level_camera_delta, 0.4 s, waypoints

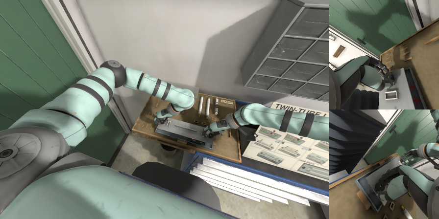R 234 516 238, 1 100 0, -100 1 10, 22, tips 9 22 104, 21 57 106, 5 57 105. L -14 515 317, 0 100 0, 99 0 13, 23, tips 17 -21 105, 21 -58 106, 4 -55 105. Base. Head 18 52. Camera 1560, 0 79 61, 100 0 0

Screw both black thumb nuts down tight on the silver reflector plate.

R499500501500435501509t503495501i499505500m500505500 L500500501500437500508t496504499i499497499m501495500 B500500500 E500500
